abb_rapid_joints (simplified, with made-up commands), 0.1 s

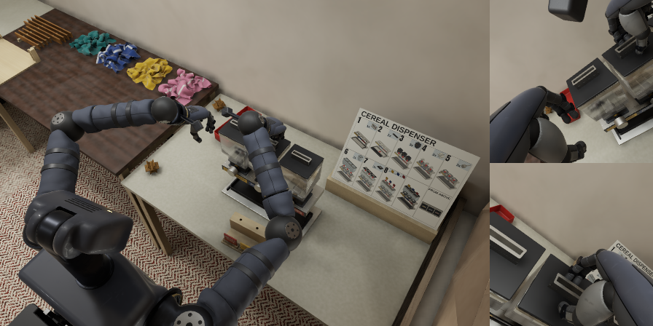R joints 82 9 -58 68 39 -89 48, 695 -27 386, 3 1 -100, 100 -3 3, 32, tips 15 25 124, 23 72 125, 6 73 125, -10 41 60, -22 41 53. L joints 100 43 -83 104 67 -80 60, 592 156 417, 4 -2 -100, -100 3 -4, 35, tips 16 -21 124, 24 -71 125, 7 -72 125, -10 -40 66, -21 -39 59. Torso joints 735. Base. Camera -22 -472 1337, 50 38 -78, 56 -83 -5
T_ROB_R: MoveAbsJ [81.5,8.5,-58.5,68.5,38.8,-89.1,48.4], v10, fine, tool0;
T_ROB_R: g_MoveTo 32.2;
T_ROB_R: Set_thumb [14.7,25.2,123.7];
T_ROB_R: Set_index [23.1,72.2,125.4];
T_ROB_R: Set_middle [6.4,72.6,124.7];
T_ROB_R: Set_ring [-9.8,41.5,59.5];
T_ROB_R: Set_little [-21.9,40.7,53.2];
T_ROB_L: MoveAbsJ [100.1,43.2,-83.2,103.8,67.0,-80.4,60.0], v10, fine, tool0;
T_ROB_L: g_MoveTo 35.3;
T_ROB_L: Set_thumb [15.6,-21.3,124.0];
T_ROB_L: Set_index [23.6,-71.3,125.3];
T_ROB_L: Set_middle [6.6,-71.9,125.1];
T_ROB_L: Set_ring [-10.0,-40.2,65.7];
T_ROB_L: Set_little [-21.5,-38.8,59.3];
Set_torso [734.6];
Set_base [0.0,0.0,0.0];

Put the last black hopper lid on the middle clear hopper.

T_ROB_R: MoveAbsJ [82.6,8.2,-58.0,67.8,39.2,-89.8,47.8], v50, fine, tool0;
T_ROB_R: g_MoveTo 40.3;
T_ROB_R: Set_thumb [15.2,15.8,124.2];
T_ROB_R: Set_middle [6.4,71.8,125.1];
T_ROB_R: Set_ring [-9.8,39.2,63.2];
T_ROB_R: Set_little [-20.9,38.8,58.4];
T_ROB_L: MoveAbsJ [99.5,42.8,-83.5,104.9,66.0,-80.4,61.6], v50, fine, tool0;
T_ROB_L: g_MoveTo 27.9;
T_ROB_L: Set_thumb [14.6,-25.3,124.0];
T_ROB_L: Set_index [23.6,-67.3,125.3];
T_ROB_L: Set_middle [6.6,-67.9,125.1];
T_ROB_L: Set_ring [-10.1,-40.3,65.0];
T_ROB_L: Set_little [-20.6,-38.9,59.2];
Set_base [-0.1,0.0,0.0];
